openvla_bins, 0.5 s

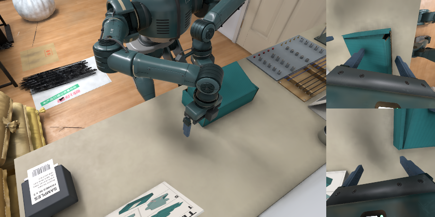R 122 51 656, 2 61 80, 79 -50 36, 105. L 147 -101 767, 10 72 69, -16 -67 72, 88. Base. Camera 666, -1 -61 -80

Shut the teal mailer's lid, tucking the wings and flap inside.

64 130 93 127 137 129 230 126 134 143 152 116 134 204 128 128 128
